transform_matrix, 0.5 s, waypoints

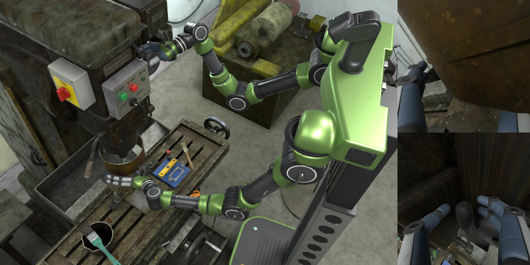R 746 -30 534, 89 32 -34, 33 -94 0, 50, tips 0 -34 146, 12 33 147, -12 33 147. L 784 216 78, 100 -4 2, -3 -88 -47, 126, tips 0 76 145, 12 -74 147, -12 -74 147. Base. Camera 147 871 1355, 24 -60 -77, -93 -38 1
right matrix: 0.323 0.335 0.885 0.746 0.111 -0.942 0.316 -0.030 0.940 -0.004 -0.342 0.534; gripper: 0.050; thumb: 0.000 -0.034 0.146; index: 0.012 0.033 0.147; middle: -0.012 0.033 0.147
left matrix: -0.035 -0.026 0.999 0.784 -0.473 -0.880 -0.040 0.216 0.881 -0.474 0.019 0.078; gripper: 0.126; thumb: 0.000 0.076 0.145; index: 0.012 -0.074 0.147; middle: -0.012 -0.074 0.147
base: 0.000 0.000 0.000

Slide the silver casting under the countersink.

right matrix: 0.324 0.335 0.885 0.748 0.111 -0.942 0.316 -0.030 0.940 -0.004 -0.342 0.533; gripper: 0.051; thumb: 0.000 -0.035 0.146
left matrix: -0.052 -0.017 0.998 0.764 -0.473 -0.880 -0.040 0.225 0.880 -0.474 0.038 0.087; thumb: 0.000 0.078 0.144
